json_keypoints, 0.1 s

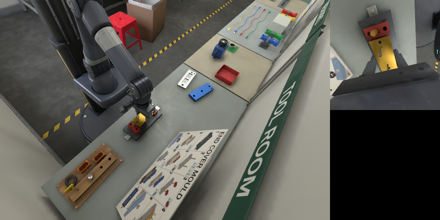R 449 -59 63, 0 0 -100, -100 1 0, 50. Base. Camera 711 -314 721, -26 46 -85, 78 62 9
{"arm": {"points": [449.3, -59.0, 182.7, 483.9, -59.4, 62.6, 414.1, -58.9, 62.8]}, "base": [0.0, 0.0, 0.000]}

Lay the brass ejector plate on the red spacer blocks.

{"arm": {"points": [449.4, -58.8, 179.1, 479.1, -59.2, 59.0, 419.3, -58.8, 59.2]}, "base": [0.0, -0.2, 0.000]}
